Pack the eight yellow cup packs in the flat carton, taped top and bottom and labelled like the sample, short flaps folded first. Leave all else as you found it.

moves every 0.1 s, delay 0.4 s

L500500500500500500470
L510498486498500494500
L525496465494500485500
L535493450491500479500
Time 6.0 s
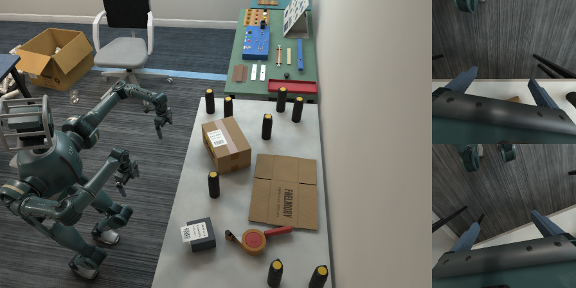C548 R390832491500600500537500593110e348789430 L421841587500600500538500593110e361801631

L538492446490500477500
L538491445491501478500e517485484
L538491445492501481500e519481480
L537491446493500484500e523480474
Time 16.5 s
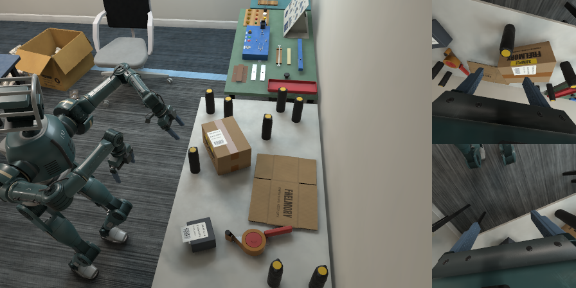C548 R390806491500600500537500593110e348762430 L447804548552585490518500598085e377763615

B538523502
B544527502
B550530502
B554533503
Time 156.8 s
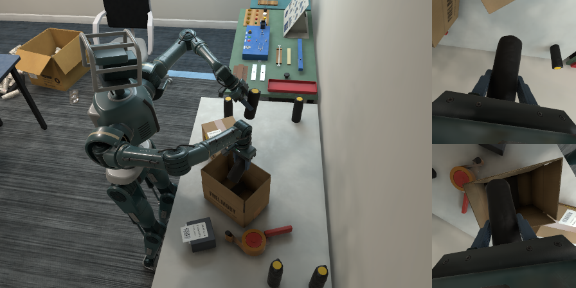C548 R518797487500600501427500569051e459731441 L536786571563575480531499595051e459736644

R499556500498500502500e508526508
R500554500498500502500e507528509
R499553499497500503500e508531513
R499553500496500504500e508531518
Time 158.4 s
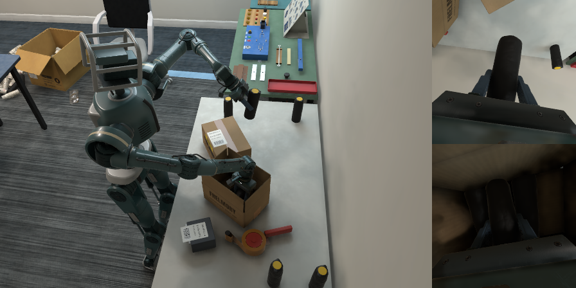C548 R517859488488598487427500569051e464770466 L536787572563575480531499595051e459736644

R503481502
R504463504
R502450502
R499446499500500500509e505459474
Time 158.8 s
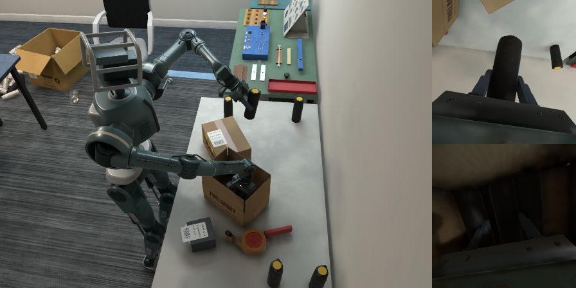C548 R517862488488598487427500569061e463773469 L536787572563575480531499595051e459736644

R498443497502500499500e502454472
R497443497503500497500
R498443499505500495500
R499443500507500494500
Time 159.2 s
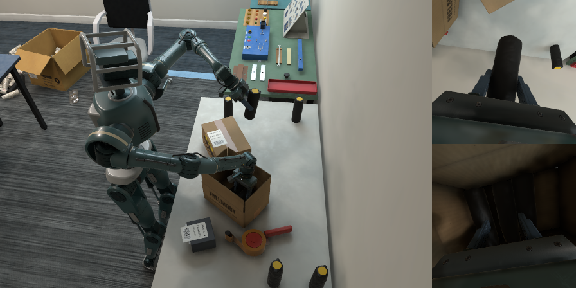C548 R518850489488598487427501569061e465764463 L536787572563575480531499595051e459736644

R501443501508500494500e488465473
R501447501508500494500
R501466501505500496500
R500487500
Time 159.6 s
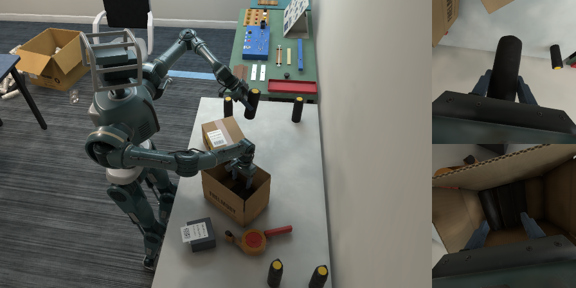C548 R518826488493599490427501569070e465746451 L536787572563575480531499595051e459736644

hold
hold
hold
hold
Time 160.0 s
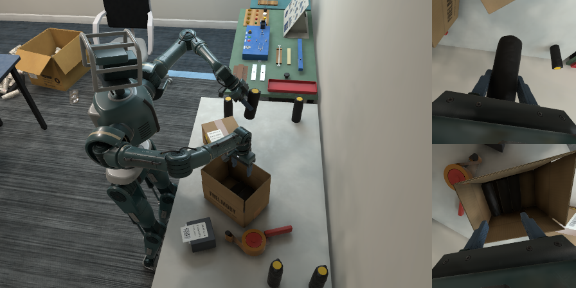C548 R518806488501600501427500569070e460735441 L536787572563575480531499595051e459736644

hold
R500501500
hold
hold
hold
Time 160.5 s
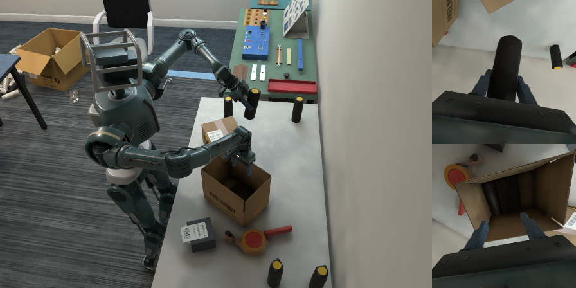C548 R518806488501600501427500569070e460735441 L536787572563575480531499595051e459736644

R495493476500511492515 L488504479499492508500
R489486452501521484500 L476509459498484517500
R486480437503526480500e453476437 L469510445499480521500
R485481437504526480500e450481445 L469509445499478521500
R486481441505526480500e446488450 L469510449500476521500
R486481442506525481500e443498454 L469510451501474522500
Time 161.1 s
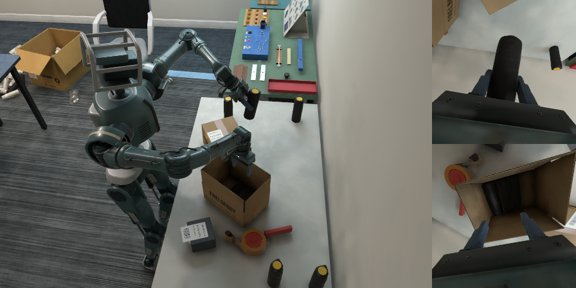C548 R517805486504600500431503572070e459733438 L535787570561577482527501596051e461735642

R486481440508524480500e440505459 L468510448503473522500
R486480439509523480500 L467508447504471522500
R485480439510523479500 L467508448507471521500e516502428
R486481443509521481500 L468507449509471519500e509506428
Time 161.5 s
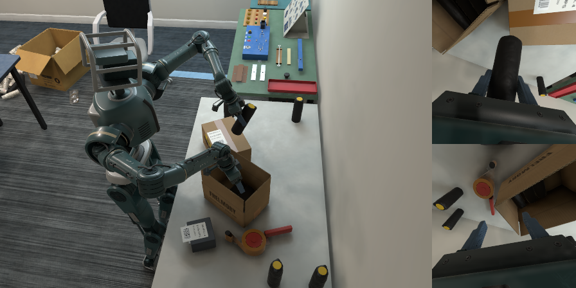C548 R512797460533594498465514593082e438726413 L522791548539592497494505600051e479727620

R491488464506514488500 L468507449510472518500e504513429
R497496486 L469507451510474516500e499518434
R501499499500501499500 L481504469506483510500e497511460
L493502489
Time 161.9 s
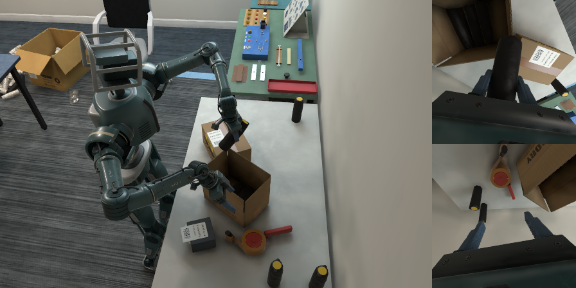C548 R506789435558581494501507600085e412730397 L509795526506599513455491589051e488726591

hold
hold
hold
hold
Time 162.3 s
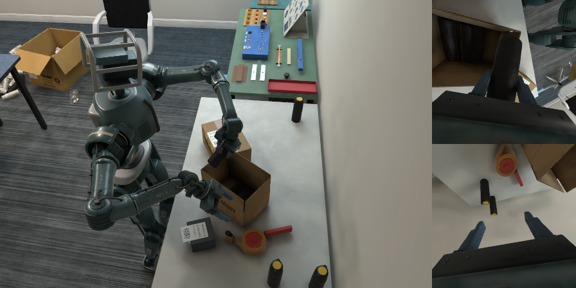C548 R504786425566575491514500599085e402735394 L497797507479595524432468566051e489731566

L502500500
R501499500
hold
hold
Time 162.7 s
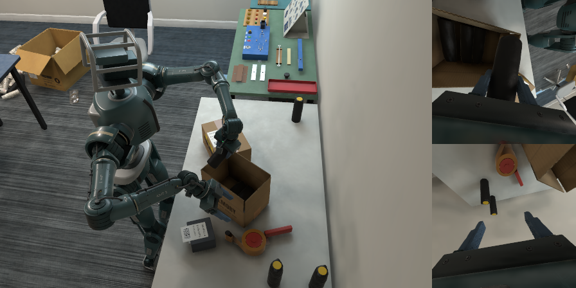C548 R504786425566575490514500599085e402735394 L497797508479595524431468566051e489731566

hold
L500522499500500501500
L500543499499499502500
L500556500499499502500
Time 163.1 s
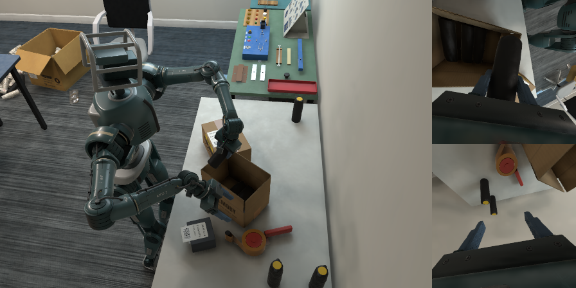C548 R504786425566575490514500599085e402735394 L498797508479595523431469566051e489731566

L500554501498499502500
L499553501497499502500
L499552501496498503500
L498552502494498505500
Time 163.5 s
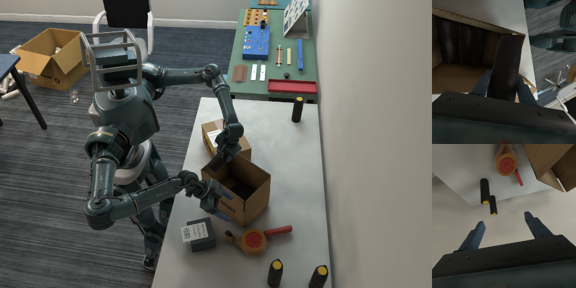C548 R504786425566575490514500599085e402735394 L498806507477595523432468565051e490736565

L496551504493497507500
L495547505494497506500
L496543505496498503500
L497539504e495521497
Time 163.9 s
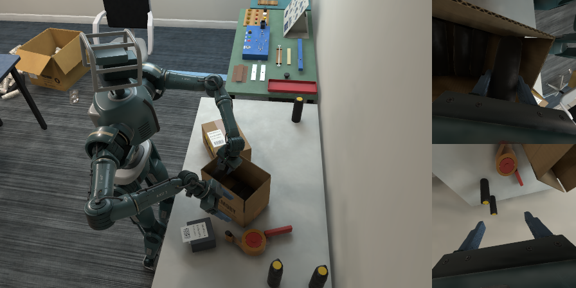C548 R504786425566575490514500599085e402735394 L497828508474595519432468565051e490750564

L497537504499500500500e494519495
L498532502
L499526501500500500510
L500514500
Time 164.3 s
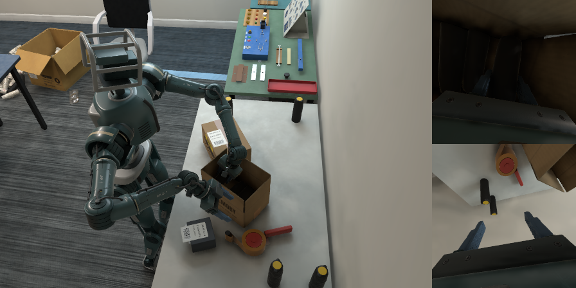C548 R504786425566575490514501599085e402735394 L495848509465593510432468566051e489764567

hold
L500500500
L501497500
L505485498
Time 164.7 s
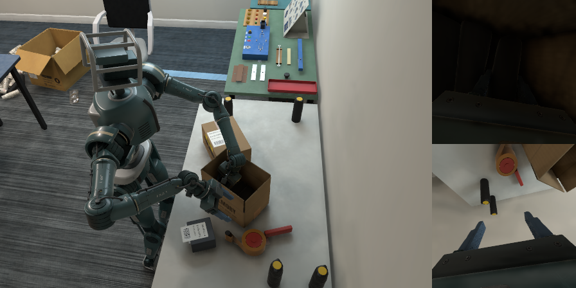C548 R504786425566575490514501599085e402735394 L494861510465593510432468566055e486772564

L510470496
L511460495
L508456495
L504454494
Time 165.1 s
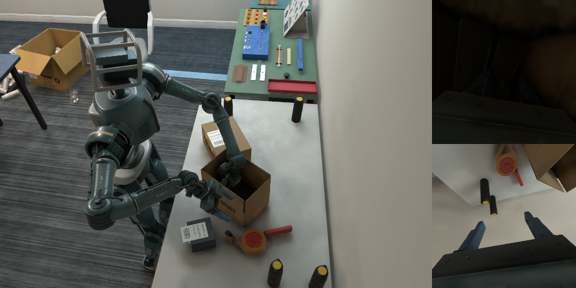C548 R504786425566575490514500599085e402735394 L495863510465593510432468566061e486772563

L501454493501501499509
L500453495503502497500
L500452497505502496500
L500452499506502495500
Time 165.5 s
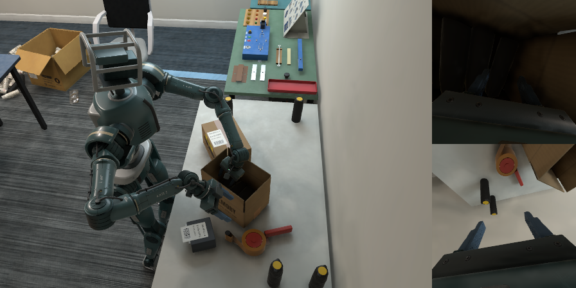C548 R504786425566575490514500599085e402735394 L498848509466593510432468566061e489764565

L500452500506502495500e499466495
L500452501506503495500e497465494
L501455501506503495500
L500472500
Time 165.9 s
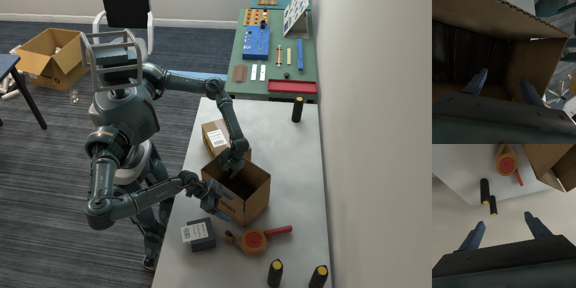C548 R504786425566575490514500599085e402735394 L499828507469594514432468566070e491752566

L500489500
L500500501500500500500
hold
hold
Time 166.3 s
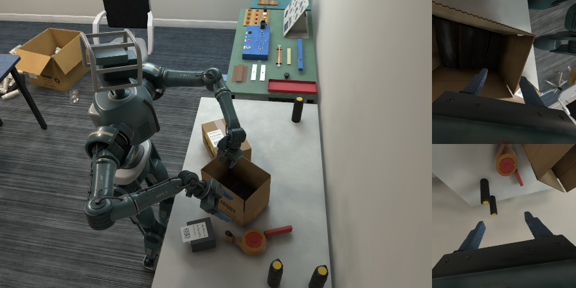C548 R504786425566575490514500599085e402735394 L499809507477595523432468566070e490738564

hold
hold
hold
L499500500
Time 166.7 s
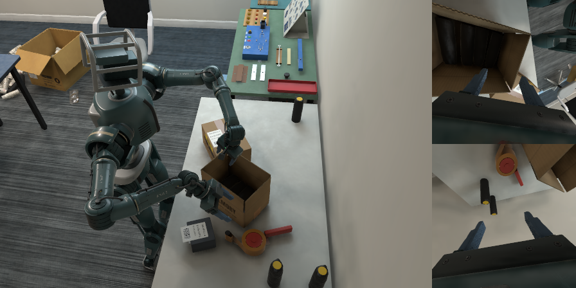C548 R504786425566575490514500599085e402735394 L499806507479595524432468566070e489736564

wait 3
L512495521496510494515
L525489542492520487500
L531485554490525484500
L530485554490526484500
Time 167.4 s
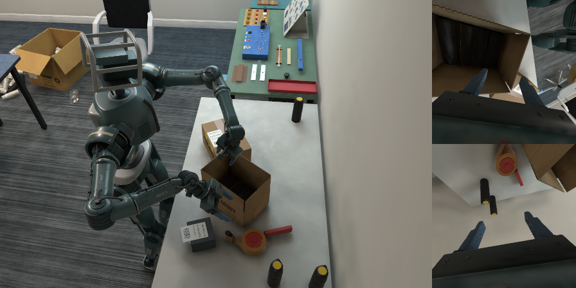C548 R504786425566575490514500599085e402735394 L499806507478595524432468566070e489736564

L531485552492527482500
L531485551493529479500e481489570
L531484551495529478500
L530483552498529477500
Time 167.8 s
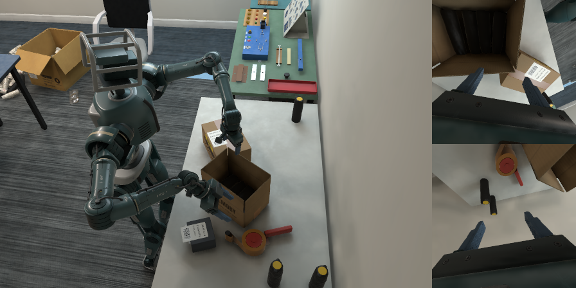C548 R504786425566575490514501599085e402735394 L508802524501599516449487585085e490730582

L530483552500526477500
L530483552501524477500
L530483552502522478500
L527483549503520479500
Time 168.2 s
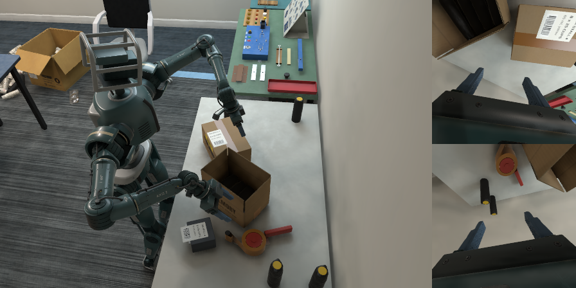C548 R504786425566575491514500599085e402735394 L521795545533594499487506599085e483726612

L517489532502513487500
L506496512501505495500
R500501499
hold
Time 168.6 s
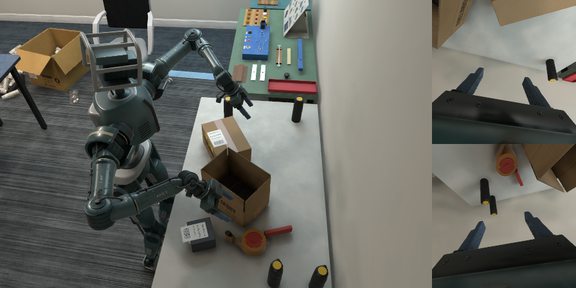C548 R504786425566575491514500599085e402735394 L533788566558580484523503597085e466732637

L500501500
R500503500e500504500 L500504501e500500499
R500509500e500510500 L500510500e500506499
R500517500e500517500 L500516499e500515499
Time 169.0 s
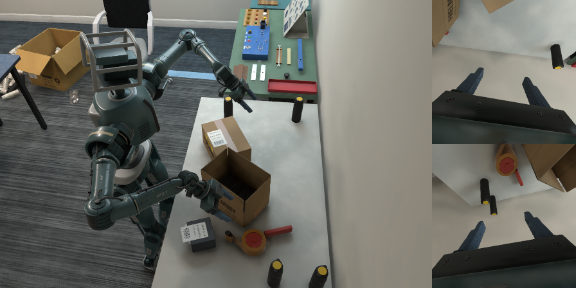C548 R504786425566575490514500599085e402735394 L536786571563575480531499595085e459736644

R500522500e500522500 L500522499e500522500
R500527500e501525500 L500526500e501525500
R500526500e501523500 L500526500e501523500
R500523500e501521500 L500524500e500521500
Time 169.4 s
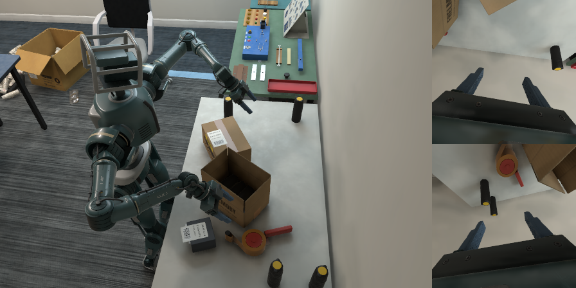C548 R504788425566575490514500599085e402736394 L536789571563575480531500595085e459737644

R500521500e500521500 L500521500e500520500
R500521500e500521500 L500520500e500521500
R500521500e500521500 L500521500e500521500
R500521500e500521500 L500521500e500521500
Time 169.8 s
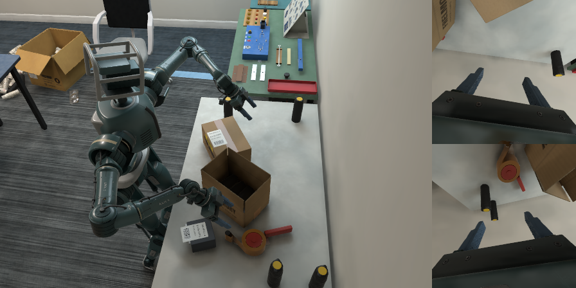C548 R504798425566575490514501599085e402746394 L536799571563575480531500595085e459747644

R500520500e500520500 L500520500e500520500
R500519500e500519500 L500518500e500520500
R500519500e500519500 L500519500e500519500
R500519500e500519500 L500519500e500519500
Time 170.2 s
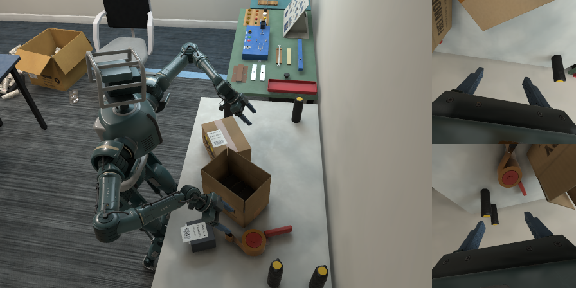C548 R504808425566575490514500599085e403755394 L536809571563575480531499595085e459755644

R500518500e500519500 L500519500e500519500
R500517500e500519500 L500517500e500519500
R500514500e500517500 L500514500e499517500
R500509500e499512500 L500508500e499512500
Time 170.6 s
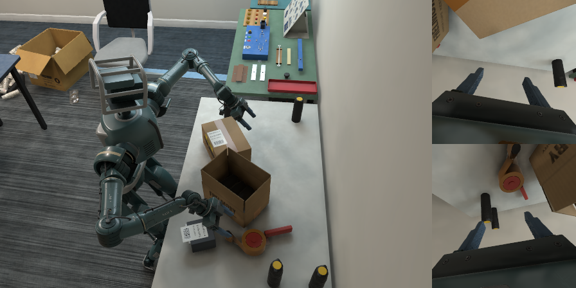C548 R504816425566575490514501599085e403763394 L536817571563575480531500595085e459764644

hold
hold
hold
hold
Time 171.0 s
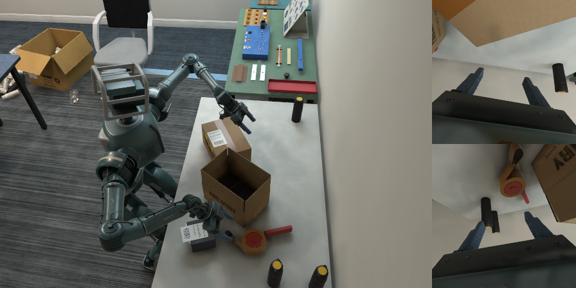C548 R504823425566575490514500599085e402771394 L536823571563575480531500595085e459771644

hold
B501503499
B502509498
B504517495
B506524493
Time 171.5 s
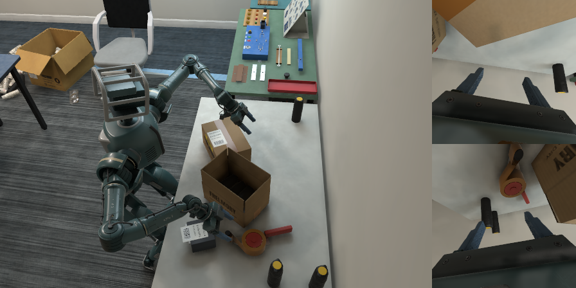C548 R504823425566575490514500599085e402772394 L536823571563575480531500595085e459772644

B507529491
B508532491
B507531491
B507528492
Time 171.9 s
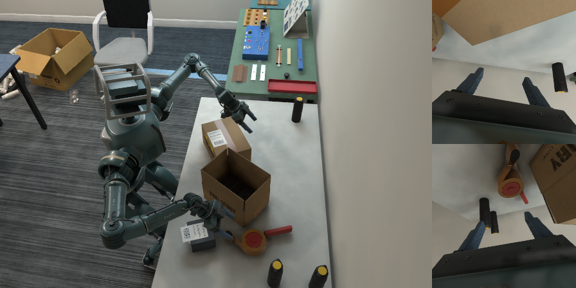C548 R505823428566575490515500599085e403772397 L538823574563575480531499595085e461772646

L500500500 B505522493
B504515495
hold
hold
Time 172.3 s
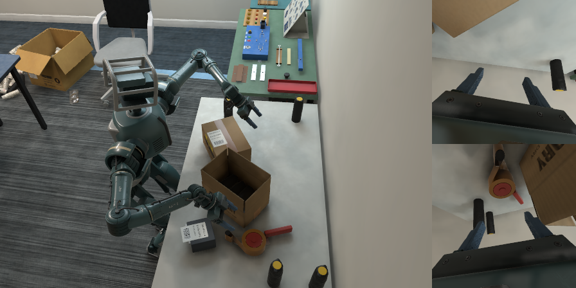C548 R508823437566575488517501598085e405772408 L545823582562575478534500594085e470772656

hold
hold
hold
hold
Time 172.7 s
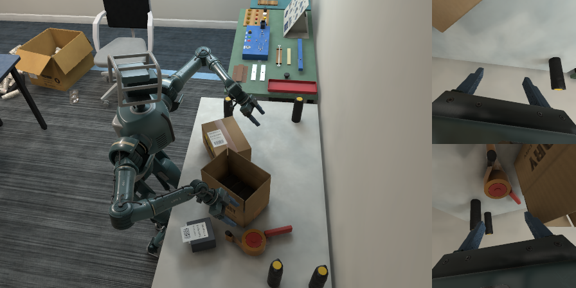C548 R510823441565575487519501598085e407772415 L549823585562575477535500594085e475773661

hold
R512504479501505502497 L519503519500493502497
R525507459502509505500 L538506538500486505500
R532509449502511506500 L548508547500483507497
R531509449502511506500 L547507546500483506500
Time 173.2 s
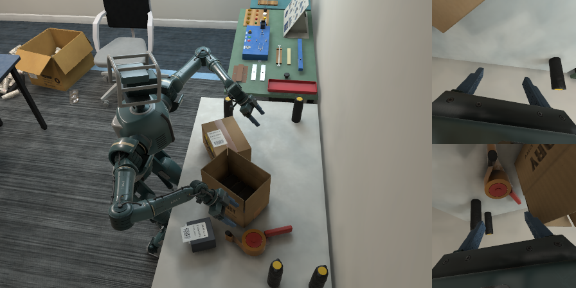C548 R510823441565575487518500598085e407772414 L548823585562575477535500594085e475773661

R529508448502511505500e533496510 L546506547500483505500e515495486
R530508449501512505500 L547506547501482505500
R531508449501512506500 L547507547501481504500
R529508452502511506497 L545507546501481504500
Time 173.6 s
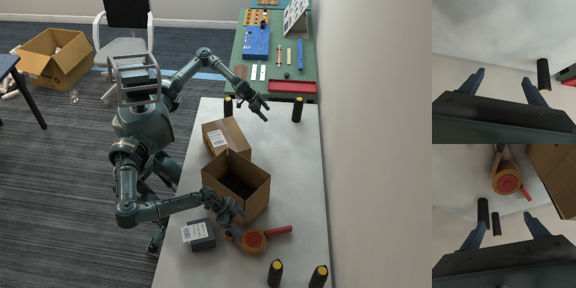C548 R518825427560578483528500596082e414771416 L561825597560579487520501598081e477773659

R518505469501507503500 L542506543501483503500
L539505539501484502500
L529504529501488501500
L514501514501494501500
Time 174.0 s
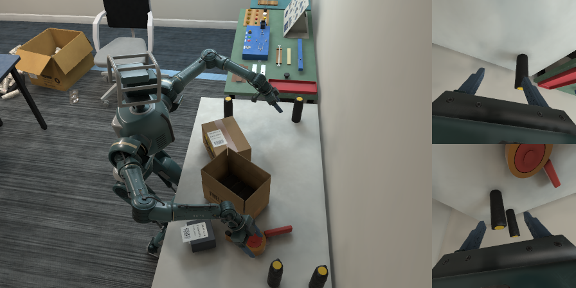C548 R530829406549583476544500590082e429770421 L580828617555583502494501600081e484772652

L504500503
R500500500
hold
R504510498498500497497 L504510501501500496497
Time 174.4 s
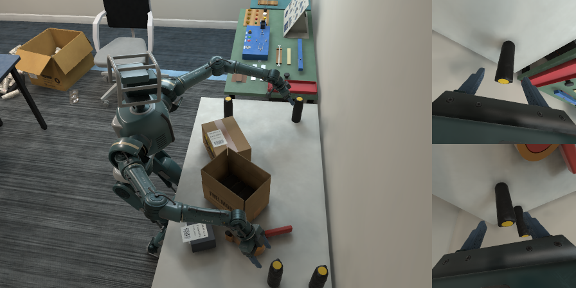C548 R535830399546585474549501587079e436773424 L595830633550585515473500596081e494775639

R509527495494500491500 L510527504503500489500
R512541492492500486497e500517497 L514541505505499484497
R514545492491500484500e501525498 L516545505505500482497
R515540492493500486500e506529501 L516540504504501485497
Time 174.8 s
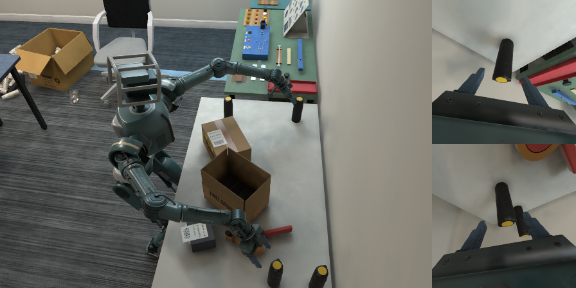C548 R535830398546585473549501587079e436773424 L596830634549585516471499596081e495775637

R516532492496500491500 L517532505502501490497e508527486
R518523490497500494500 L520524505501500494500e511529477
R519520490 L521521506501500497500
R515515492499500498497 L516515504501500498500
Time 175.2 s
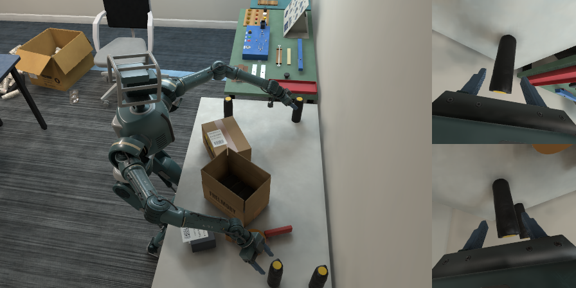C548 R539844396559573465549502587073e436779423 L602844635565573521471499596075e495782638

R508507496 L508507503
L502501502
hold
R500500500500500500497 L500500500500500500497
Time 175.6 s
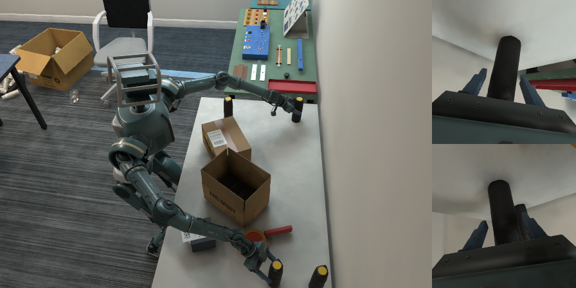C548 R547855392566565462549501587073e443790427 L609856638572566522471499596072e499794629

L500500500
R500500499500500500497
hold
R500500500500500500497
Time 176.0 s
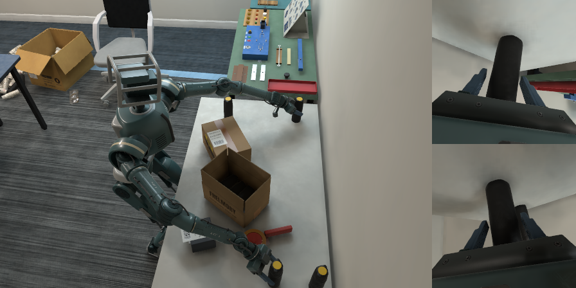C548 R549857391566565462549501587070e445792429 L611858638573565522471499596072e500798625

L500500500500500500497
R500499500500500500497
R500500500 L500500500500500500497
R500500500500500500497
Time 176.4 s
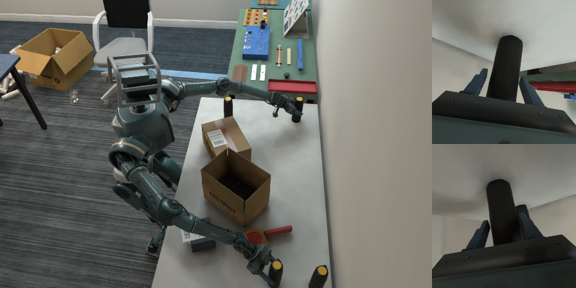C548 R549857391566565462549501587064e445792429 L611858638573565522471499596069e500797625

L500500500500500500497
R500500500500500500497
L500500500500500500497
R500500500500500500497
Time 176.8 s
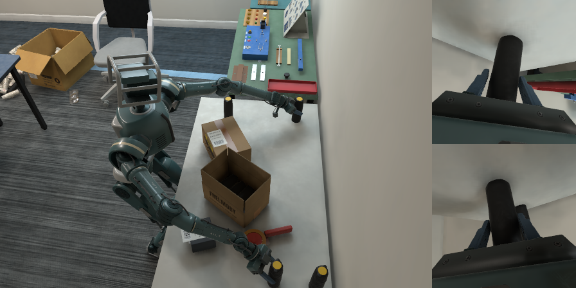C548 R549857391566565462549501587058e445792429 L611858638573565522471499596063e500797625

L500500500500500500497
hold
L500500500500500500497
R500500500500500500497
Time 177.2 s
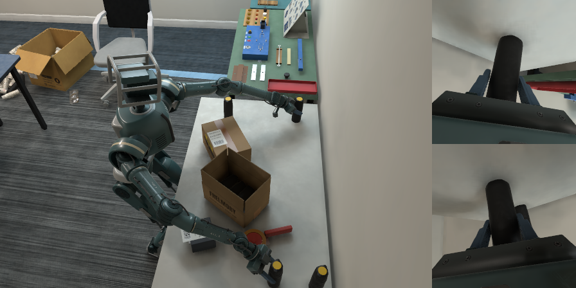C548 R549857391566565462549501587053e445792429 L611858638573565522471499596057e500797625

hold
L500500500500500500497
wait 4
R499500500
hold
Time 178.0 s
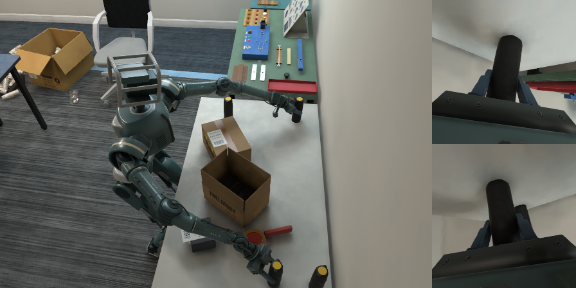C548 R549857391566565462549501587051e445792429 L611858638573565522471499596051e500797625

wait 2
R500484500 L500484500
R500467500 L500467500
R500452500 L499451500
R499449501e490471494 L498447499
R500445500499498502500 L493446494500502501500
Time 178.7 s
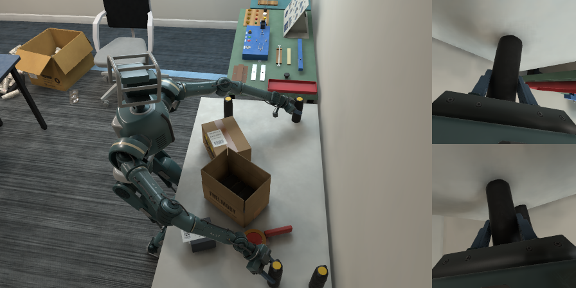C548 R548857391566565462549501587051e445792429 L611858638573565522471499596051e500797625

R500444500498497504500 L485449487500505502500
R499441500498495507500 L472456476500508503500
R499438501497492510500 L461464467500511503500
R498437503495489513500 L454471462500513504500
